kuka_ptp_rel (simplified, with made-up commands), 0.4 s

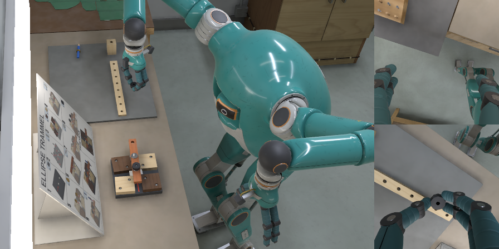R joints 128 93 -91 135 106 -82 -42, 376 -245 86, -1 -1 -100, -34 94 0, 16, tips 0 -17 145, 12 16 146, -12 16 147. L joints 68 132 -30 106 -53 95 -78, 353 463 238, 0 0 -100, 0 -100 0, 126, tips 0 75 145, 12 -74 147, -12 -74 147. Torso joints 375. Base. Camera 929 986 1339, -37 -57 -73, -89 46 9

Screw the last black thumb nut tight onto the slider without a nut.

R: PTP_REL {A1 0.16, A2 -15.52, A3 5.31, A4 -8.57, A5 1.74, A6 -2.63, A7 -24.74}
R: GRIP(0.9)
